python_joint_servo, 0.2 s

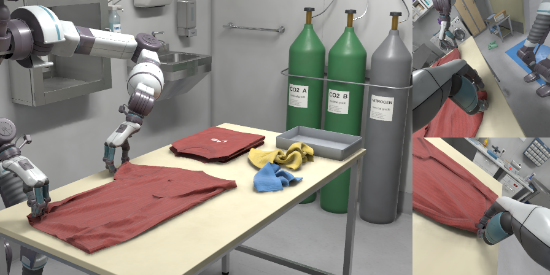R joints 97 68 -105 135 23 -66 86, 539 -233 35, 0 0 -100, 100 0 0, 0, tips 22 54 151, 30 72 154, 5 68 153. L joints 76 75 -81 127 92 -46 -48, 439 224 21, 0 1 -100, -2 100 1, 38, tips 21 -29 153, 30 -87 154, 6 -87 154. Torso joints 471. Base. Camera 1918 -1256 764, -56 77 -29, 81 59 0
right.servo_j([1.685, 1.180, -1.839, 2.350, 0.401, -1.156, 1.509])
right.gripper.move(0.000)
right.move_thumb(0.022, 0.054, 0.151)
right.move_index(0.030, 0.072, 0.154)
right.move_middle(0.005, 0.068, 0.153)
left.servo_j([1.320, 1.308, -1.414, 2.219, 1.610, -0.797, -0.839])
left.gripper.move(0.038)
left.move_thumb(0.021, -0.029, 0.153)
left.move_index(0.030, -0.087, 0.154)
left.move_middle(0.006, -0.087, 0.154)
torso.move(0.471)
base.move(0.000, 0.000, 0.000)

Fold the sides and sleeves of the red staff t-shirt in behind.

right.move_thumb(0.024, 0.071, 0.143)
right.move_index(0.029, 0.055, 0.147)
right.move_middle(0.006, 0.062, 0.150)
left.servo_j([1.317, 1.307, -1.415, 2.216, 1.609, -0.794, -0.841])
left.move_thumb(0.022, -0.029, 0.153)
